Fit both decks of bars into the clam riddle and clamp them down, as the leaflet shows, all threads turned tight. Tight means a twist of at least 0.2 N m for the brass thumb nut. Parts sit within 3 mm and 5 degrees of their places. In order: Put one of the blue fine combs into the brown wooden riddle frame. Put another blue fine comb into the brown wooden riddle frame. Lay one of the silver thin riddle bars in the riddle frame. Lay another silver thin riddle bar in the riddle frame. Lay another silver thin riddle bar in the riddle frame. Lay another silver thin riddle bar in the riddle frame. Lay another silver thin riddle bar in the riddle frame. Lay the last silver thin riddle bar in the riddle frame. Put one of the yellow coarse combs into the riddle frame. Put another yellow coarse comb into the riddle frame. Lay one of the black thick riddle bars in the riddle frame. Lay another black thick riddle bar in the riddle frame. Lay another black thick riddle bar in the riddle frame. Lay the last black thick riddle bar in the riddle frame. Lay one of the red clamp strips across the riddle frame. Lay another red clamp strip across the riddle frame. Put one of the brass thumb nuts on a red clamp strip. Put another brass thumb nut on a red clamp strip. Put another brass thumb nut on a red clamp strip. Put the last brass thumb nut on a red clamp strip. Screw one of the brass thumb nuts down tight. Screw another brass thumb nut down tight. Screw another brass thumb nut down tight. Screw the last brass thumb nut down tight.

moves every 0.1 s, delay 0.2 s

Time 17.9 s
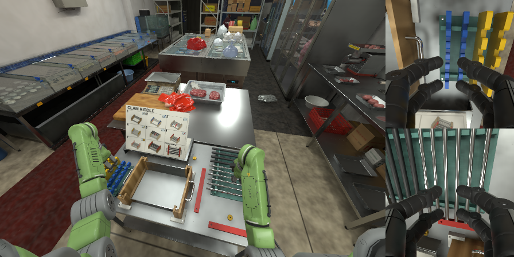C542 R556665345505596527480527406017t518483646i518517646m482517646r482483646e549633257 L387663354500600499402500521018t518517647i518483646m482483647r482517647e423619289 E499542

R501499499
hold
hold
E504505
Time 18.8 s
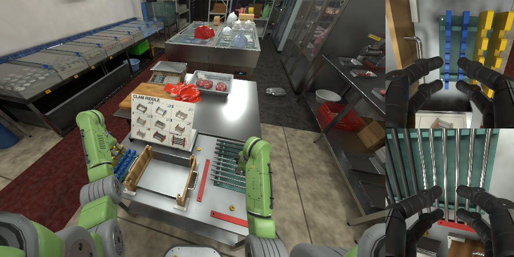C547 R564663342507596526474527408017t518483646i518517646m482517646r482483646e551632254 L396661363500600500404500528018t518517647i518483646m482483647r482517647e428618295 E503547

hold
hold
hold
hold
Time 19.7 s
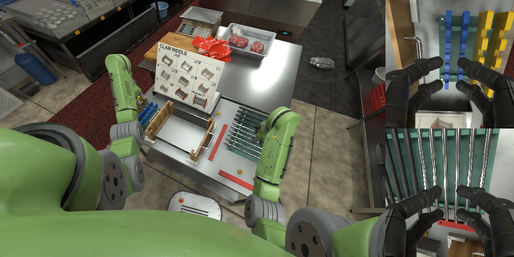C560 R582660332512596525458527414017t518483646i518517646m482517646r482483646e554629248 L421658382500600500410500544018t518517647i518483646m482483647r482517647e440615310 E513560

L503542500501501500500
L503537499
L502526499
L502513499
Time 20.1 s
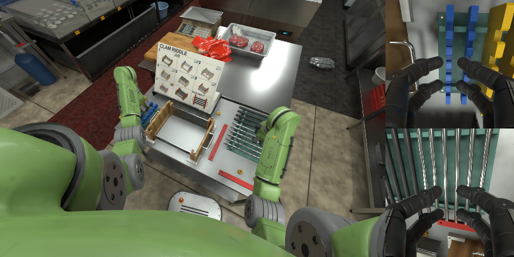C560 R582660332512596525458527414017t518483646i518517646m482517646r482483646e554629248 L422674382500600499411500545018t518517647i518483646m482483647r482517647e441621309 E513560

hold
hold
hold
L499509498
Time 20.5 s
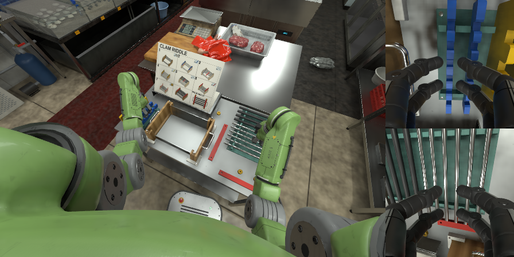C560 R582660332512596525458527414017t518483646i518517646m482517646r482483646e554629248 L423679382500600500411500545018t518517647i518483646m482483647r482517647e441623308 E513560

L499518498500501499500
L499520498
L499516499
L500509499
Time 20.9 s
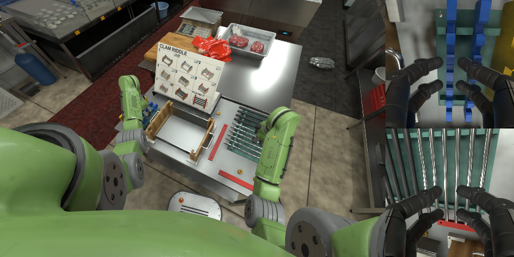C560 R582660332512596525458527414017t518483646i518517646m482517646r482483646e554629248 L423684382501600500411501546018t518517647i518483646m482483647r482517647e441624307 E513560

L501503499
hold
hold
Lt500497500i500502500m500503500r500497500
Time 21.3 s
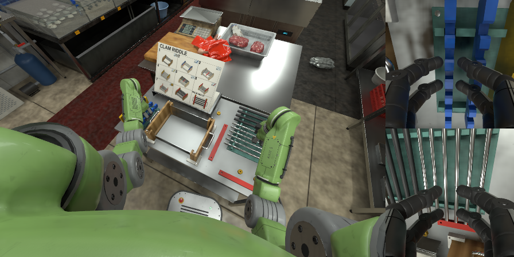C560 R582660332512596525458527414017t518483646i518517646m482517646r482483646e554629248 L423688382501600500411501546018t518517647i518483646m482483647r482517647e441625307 E513560

Lt500495500i500504500m500505500r500495500
Lt500495500m500505500r500495500
Li500504500m500504500
Lt500495498i500506498m500507497r500493497
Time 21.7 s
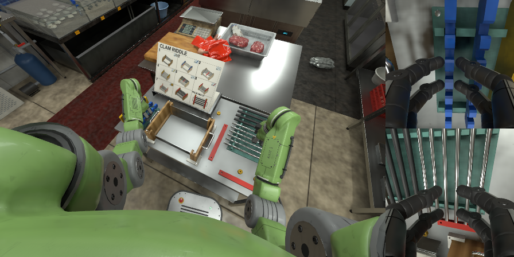C560 R582660332512596525458527414017t518483646i518517646m482517646r482483646e554629248 L423688382501600500411501546011t518513647i518486646m482487647r482513647e441625307 E513560

Lt500490495i500515494m500516493r500484493
Lt500487493i500519491m500520490r500480490
Lt500489495i500517492m500518492r500482492
Lr500483492
Lt500488495i500518492m500519491r500482491
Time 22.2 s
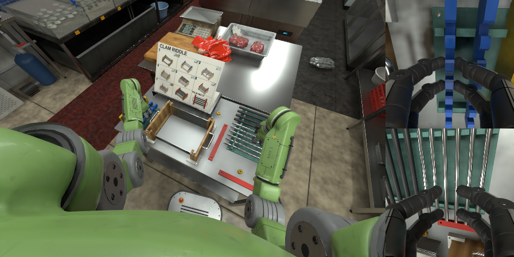C560 R582660332512596525458527414017t518483646i518517646m482517646r482483646e554629248 L423688382501600500411501546007t518511646i518488646m482488646r482511646e441625307 E513560

Lr500481491
L501496499
L502485498
L505473497
L514463492t500489495i500517492m500518491r500483492
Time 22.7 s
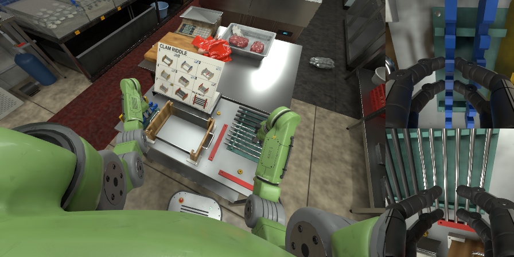C560 R582660332512596525458527414017t518483646i518517646m482517646r482483646e554629248 L423685382500600500411500546007t518511646i518488646m482489646r482511646e441625307 E513560

L523458487500499501500
L530457484
L535459482
L538464480499500499500
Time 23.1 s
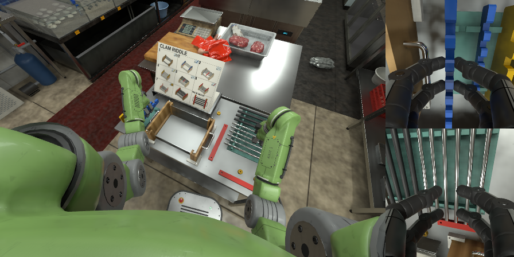C560 R582660332512596525458527414017t518483646i518517646m482517646r482483646e554629248 L430671378499600501411499545007t518511646i518488646m482489646r482511646e444624304 E513560

L541470479
L545479477
L547487476
L548494475
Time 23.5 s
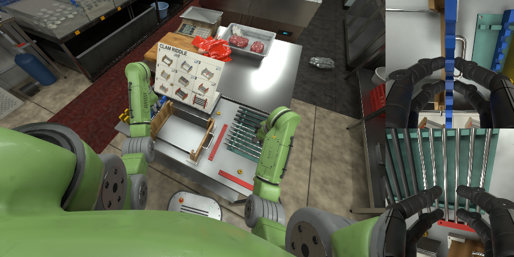C560 R582660332512596525458527414017t518483646i518517646m482517646r482483646e554629248 L446657370500600502411499545007t518511646i518488646m482489646r482511646e450621298 E513560

L550499474
L549501474
L549501474
L549501474
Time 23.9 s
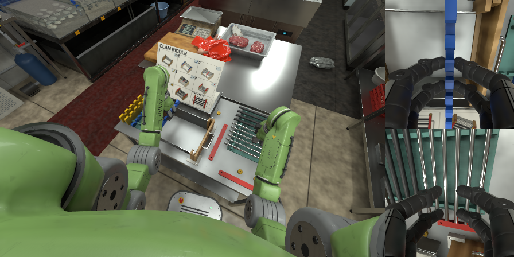C560 R582660332512596525458527414017t518483646i518517646m482517646r482483646e554629248 L467655360499600501411499545007t518511646i518488646m482489646r482511646e457621289 E513560

L549502474
L549502474
L548502474
L547504475
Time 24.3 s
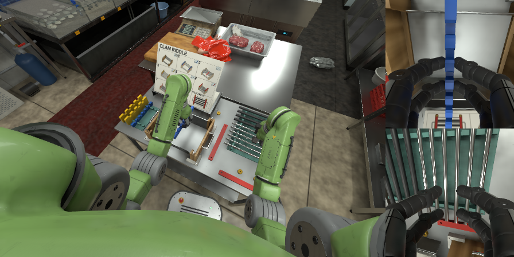C560 R582660332512596525458527414017t518483646i518517646m482517646r482483646e554629248 L488656349499600501411499545007t518511646i518488646m482489646r482511646e462621282 E513560

L545509476
L534514482
L520517488
L509512494
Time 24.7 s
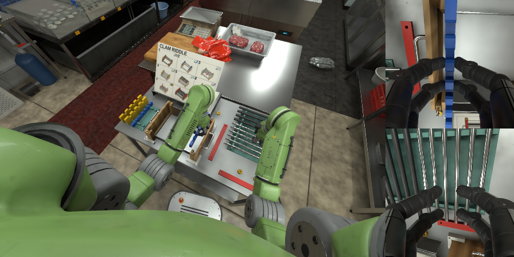C560 R582660332512596525458527414017t518483646i518517646m482517646r482483646e553629249 L508659339499600501411499545007t518511646i518488646m482489646r482511646e467623280 E513560

hold
hold
hold
hold
